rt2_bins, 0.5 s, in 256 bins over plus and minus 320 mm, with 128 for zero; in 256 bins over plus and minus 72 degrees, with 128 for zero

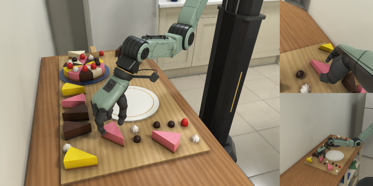R 666 474 63, -1 1 -100, 90 44 0, 31, tips 20 22 149, 19 91 150, 8 52 89, -13 48 80. Base. Camera 753 1066 579, -25 -80 -55, -96 29 1

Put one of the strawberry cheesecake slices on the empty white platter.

0 128 128 120 128 127 128 212 128 130 128 128 125 128 128 128 128 128 128 128 128 128 128
